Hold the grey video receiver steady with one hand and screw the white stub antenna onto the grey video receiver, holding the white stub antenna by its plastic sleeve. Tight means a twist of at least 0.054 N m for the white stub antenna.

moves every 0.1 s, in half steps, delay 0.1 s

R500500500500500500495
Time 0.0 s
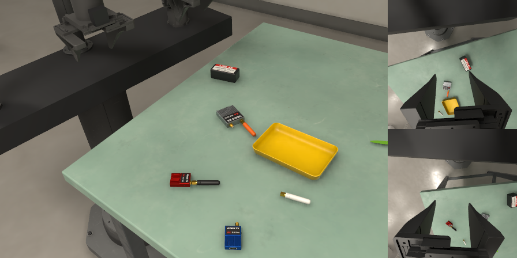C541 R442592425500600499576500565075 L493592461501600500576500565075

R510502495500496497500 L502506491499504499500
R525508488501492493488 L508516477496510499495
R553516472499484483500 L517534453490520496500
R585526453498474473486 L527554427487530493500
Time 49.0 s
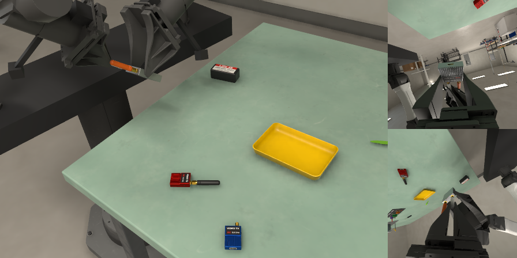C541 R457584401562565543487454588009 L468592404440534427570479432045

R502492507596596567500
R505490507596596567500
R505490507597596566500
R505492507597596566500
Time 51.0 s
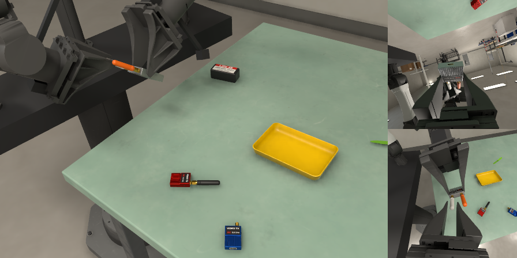C541 R459583401562565545555506417021 L468592403441533426571478433045

R499496504434430450500
R503496500421418441500
R500500497418414438500
R498502496418414438500
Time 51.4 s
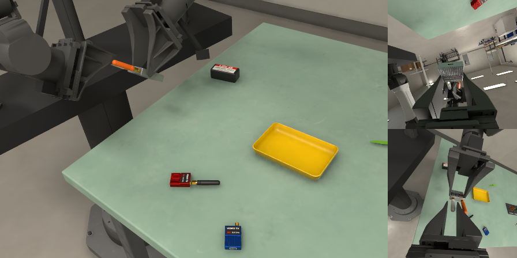C541 R458583402562565544578454458021 L468592403441533426571478433045

R498504496418412438500
R500504500417412440500
R501504501417410440500
R500504500416410438500
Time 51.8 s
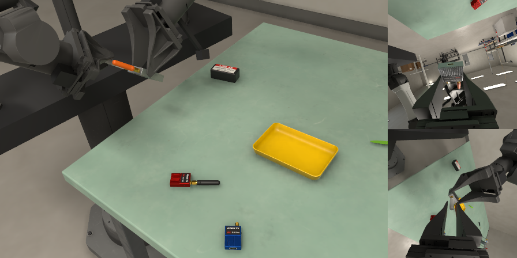C541 R457583402563564545558424528021 L468592403441533426571478433045

R501506496417412440500
R501508496416414441500
R501504496414414440500
R501498496413412438500
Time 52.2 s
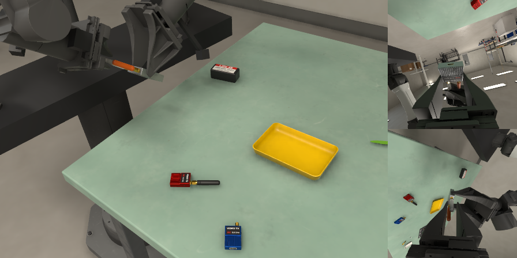C541 R457585401561564546503440580021 L468592403441533426571478433045

R501490496413412435500
R501490499413412435500
R501496499414412437500
R501498499414412437500
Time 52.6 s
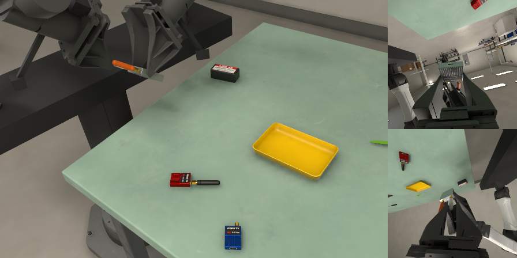C541 R458584401562564545445495583021 L468592403441533426571478433045

R501500499414412437500
R501498499414412437500
R501496499421422444500
R501496501436436454500
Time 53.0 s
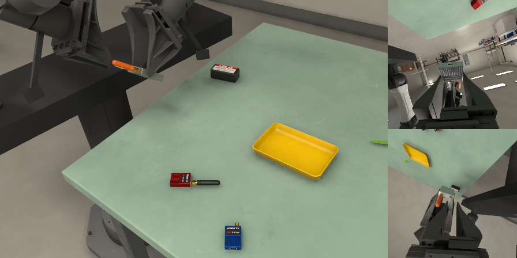C541 R458584400562564546422546542021 L468592403441533426571478433045

R501496501458458469487
R500498500475476483500
hold
hold
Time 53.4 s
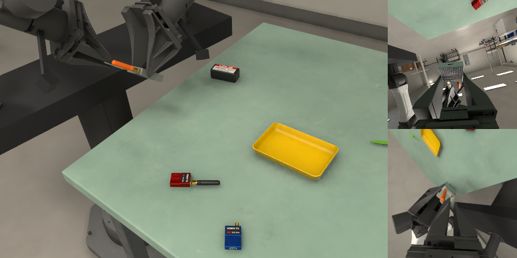C541 R459584400562564545425566509009 L468592403441534427571478433045

R494500500512514511500
R494502500536540528500
R493502499563568547500
R494502497580586561500
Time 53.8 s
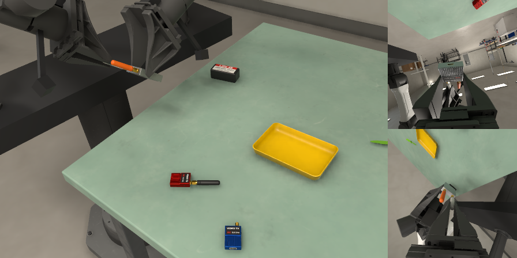C541 R458584401562564545422553534009 L468592403440534427571479432045

R496502499588594567500
R496500504590594570500
R496500504593596570500
R497500506593596570500
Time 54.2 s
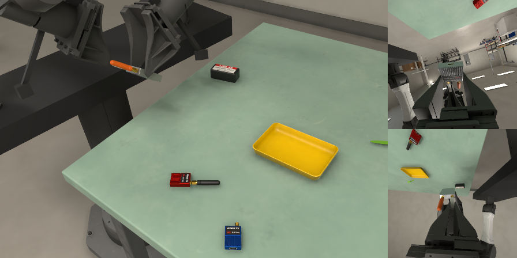C541 R458584400563564544448492585009 L468592403440534427570479432045

R497498506595596569500
R499496507595596569500
R500494508596596567500
R502492507597596568500
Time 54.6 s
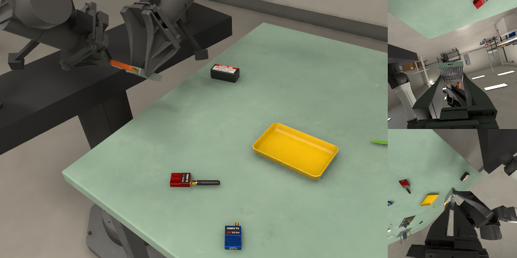C541 R457584401562565543514437576009 L468592404440533427570479432045

R503490506596596567500
R505490507597596566500
R505492507597596566500
R506492505599598564500
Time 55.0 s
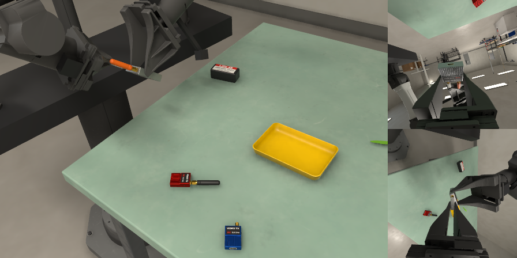C541 R458584401561566543569429511009 L468591403440533427570478433045

R504492504596598564500
R503492503593598564500
R504492501589592560500
R503492500581582553500
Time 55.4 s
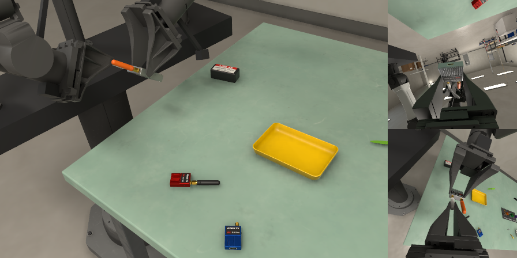C541 R458583402561566544573474437009 L468592403441533427571478433045

R503492497560562539500
R501494499535536521500
hold
hold
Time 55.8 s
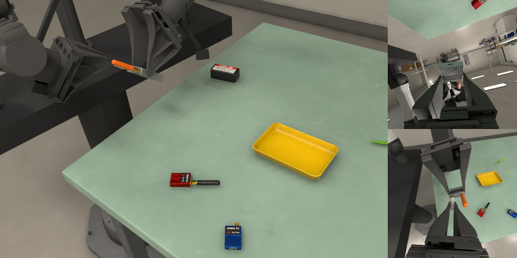C541 R459583401561565545555506417009 L468592403441533427571478433045

R500494500500502497511
hold
hold
hold
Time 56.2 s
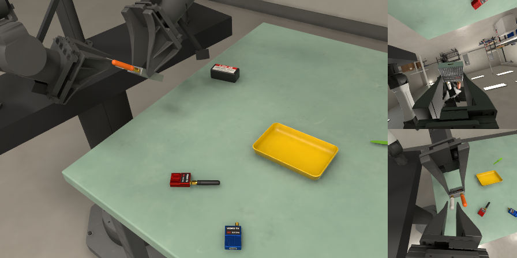C541 R459583401562565545555506417020 L468592403441533427571478433045

R499494501496496496500
R499494504471472478500
R497494506445442457500
R500494503424422443500
R501498499416412438500
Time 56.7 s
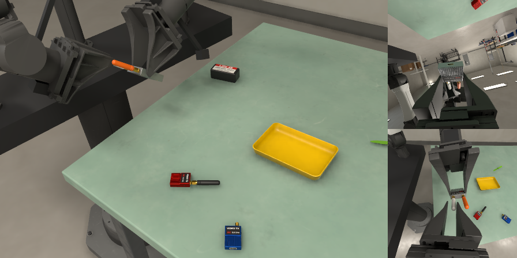C541 R458583402562565545570481431020 L468592403441533427571478433045

R500502497416410438500
R498504496414410437500
R499506499414410437500
R499506499416410438500
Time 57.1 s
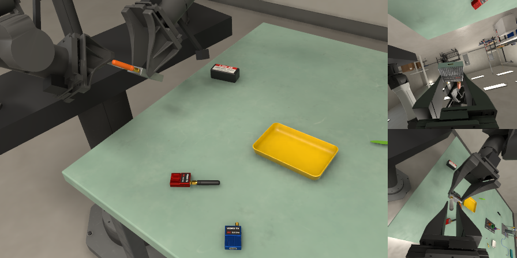C541 R458582402562564544576436486020 L468592403441533427571478433045

R500506497414410440500
R501506496413410438500
R503506497413410438500
R501506496413410438500
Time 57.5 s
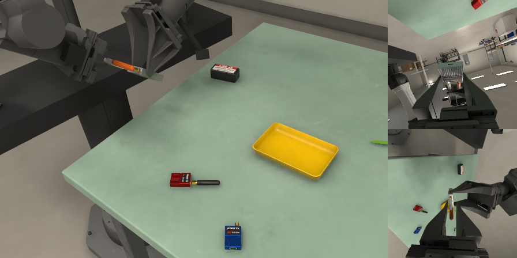C541 R457583402563564545528428563020 L468592403441533427571478433045

R501498496413412438500
R503490494411412434500
R500488497411410434500
R499494499411408434500
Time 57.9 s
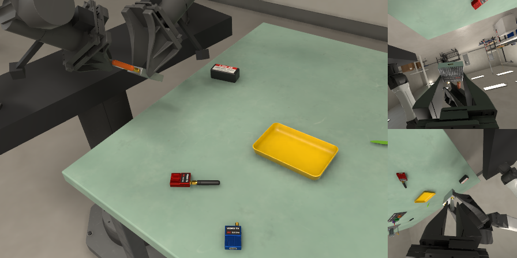C541 R458584401562564545466470589020 L468592403441533427571478433045

R500498500411410437500
R501500499413412438500
R501500499426426448500
R501498499445444460480
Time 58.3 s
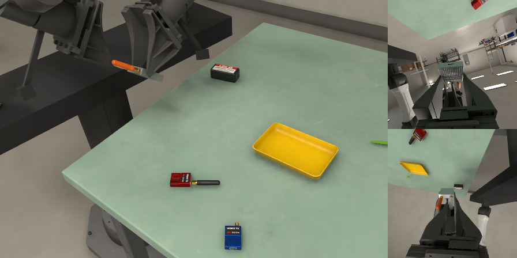C541 R458584401562564545425531558020 L468592403441533427571478433045

R500496500466466474500
hold
hold
R497500503501502501500
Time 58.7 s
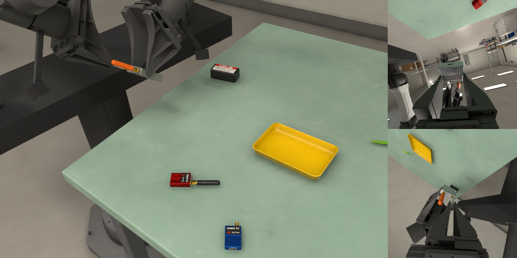C541 R459584400562564545422551535008 L468592403440534427571479433045

R497500503522524518500
R494500503547550535500
R494500503567572551500
R497500503579582559500
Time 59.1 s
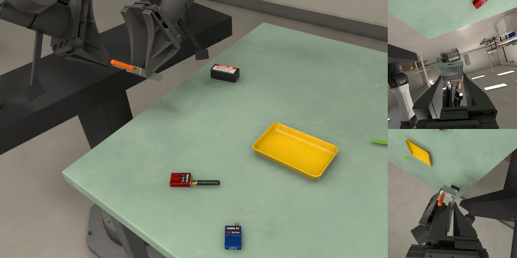C541 R458584400562564544425535556008 L468592404440533427570479432045

R499498507586588563500
R499498507587588562500
R500496508587588562500
R500496508589590563500
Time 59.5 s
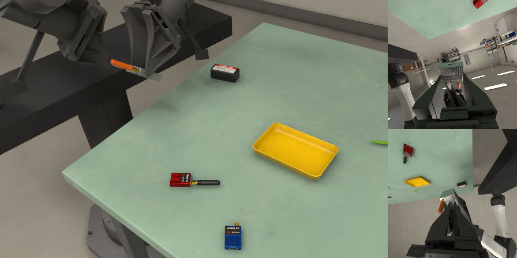C541 R457584400562565544456484588008 L468592404440533427570479432045

R503494508589590563500
R503494508590588562500
R505492507589588560500
R506492505589588560500
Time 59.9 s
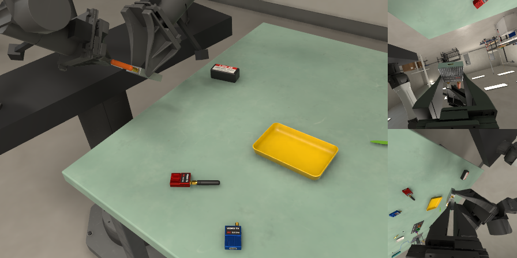C541 R457584401562565543526431567008 L468592404440533427570479432045

R506492505590590562500
R506492505591590560500
R507494504591590560500
R506494503589590560500
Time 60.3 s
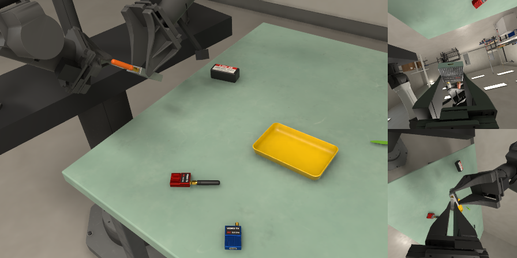C541 R458583402562566544572431502008 L468592403441533427571478433045

R504492501586590560500
R504490501584588559500
R503492500578582554500
R500494497568572547500
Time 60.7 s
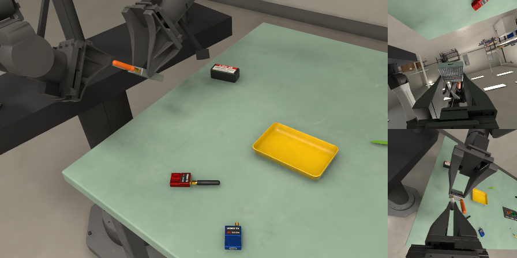C541 R459583402561566544573475437009 L468592403441534427571479433045

R500494497548550531500
hold
hold
hold
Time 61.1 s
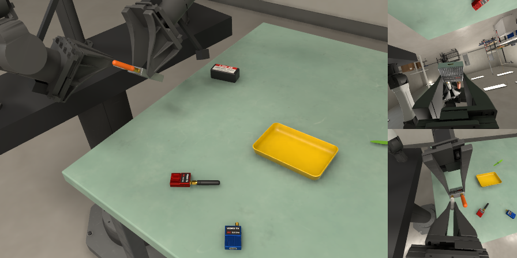C541 R459583401561565545556504417008 L468592403441534427571479433045

R500494500504504501514
hold
hold
R499492501
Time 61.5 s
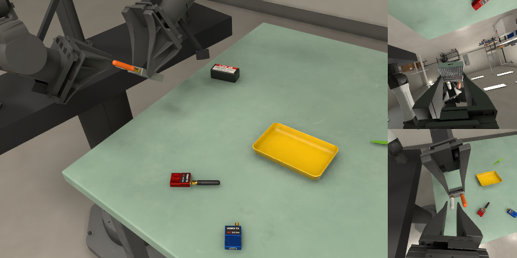C541 R459583401561565545555505417022 L468592403441534427571479433045

R496490499501502499500
R487484493500500497500
R473474485
R457456473497498497500
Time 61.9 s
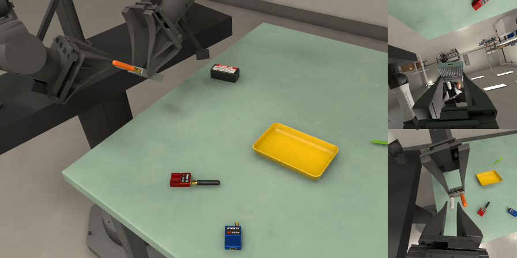C541 R458583401561565545555506417022 L468592403441534427571479433045

R452444469 L500494500500498500500
R455440475497496494500 L510502498506492500500
R465450484 L527518495516482504500
L545534493527468506500
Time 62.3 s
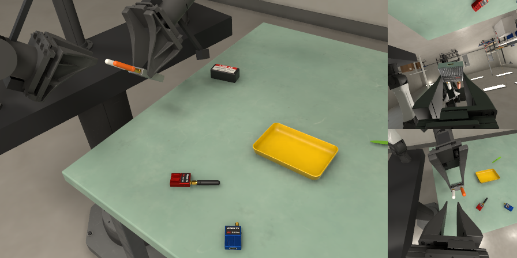C541 R450577396560566545556505417022 L469593404443536426573481434045

R491478498498500496500 L563548488536456509500
L579556488541446508500
L588562494544440508500
L588562502544438508500
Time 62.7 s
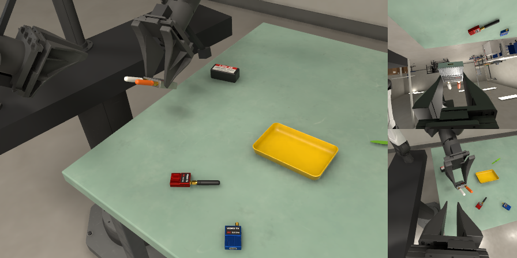C541 R448575396560566545556505418022 L479602403460550423588497452045

L588562511543436507500
L588560516543436504500
L589560522541436503500
L589558525540434501500
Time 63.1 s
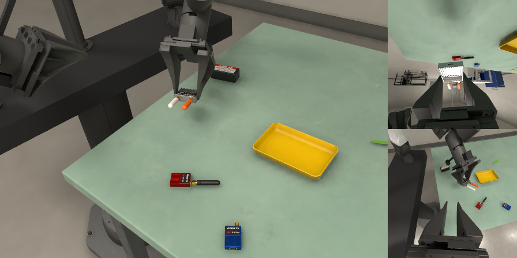C541 R448575396560566545556505418022 L493613406485569430599508487045

L587556529538434500500
L583554534537436496500
L575556534531442496500
L558560529524454495500
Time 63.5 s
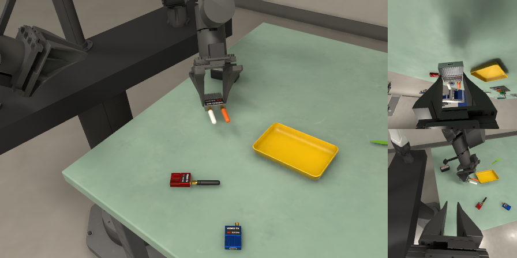C541 R448575396560566545556505418022 L506622411507583444597507522045

L540560521515470495500
L523558510508484497500
L513550501
L507546501
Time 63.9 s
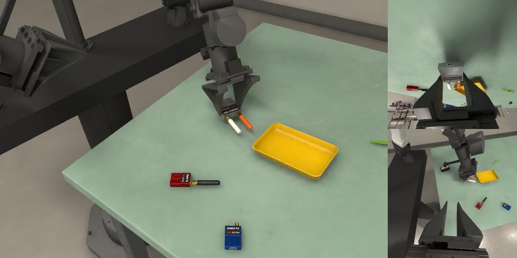C541 R448575396560566545556505418022 L513632415519588457591500541045

L506542505
L505536507
L506526505
hold
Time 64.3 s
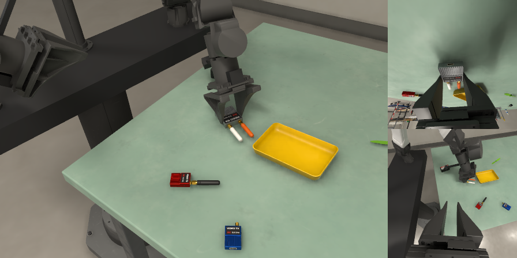C541 R448575396560566545556505418022 L513637415520588456591500542045

hold
L504520504501496499521
hold
hold
hold
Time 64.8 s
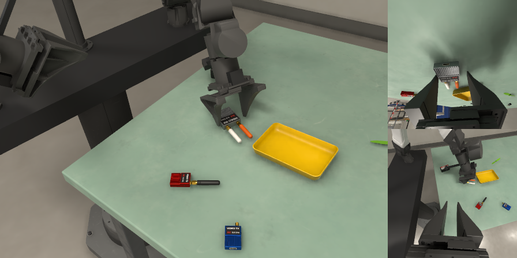C541 R448575396560566545556505418022 L513637414521587456591500542066

L502514510
L498506511503498503500
L495486514503500503500
L492458520
L488424527501502501500
L487394529
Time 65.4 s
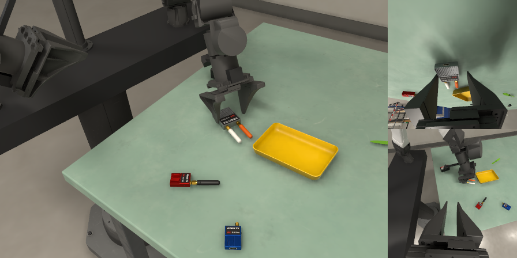C541 R448575396560566545556505418022 L512633417519588457591500542066

L487388526
L488406522
L491434513
L493460505
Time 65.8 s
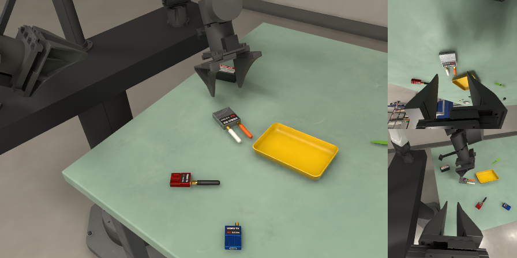C541 R448575396560566545556505418022 L511619421520588457591500542066

hold
hold
hold
hold
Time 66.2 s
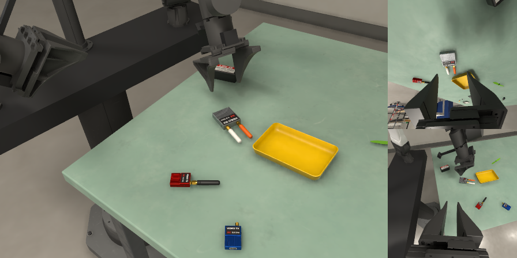C541 R448575396560566545556505418022 L511618422519589458591500542066

hold
hold
hold
hold
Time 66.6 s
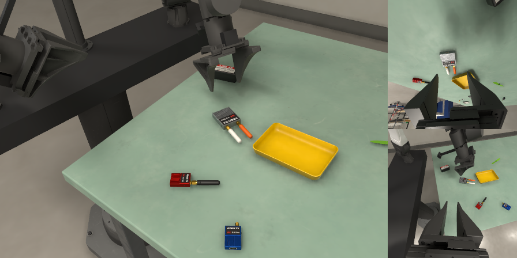C541 R448575396560566545556505418022 L511618422519589458591500542066

hold
hold
hold
hold
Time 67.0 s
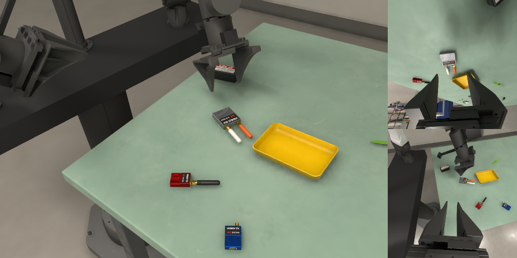C541 R448575396560566545556505418022 L511618422519589458591500542066

done
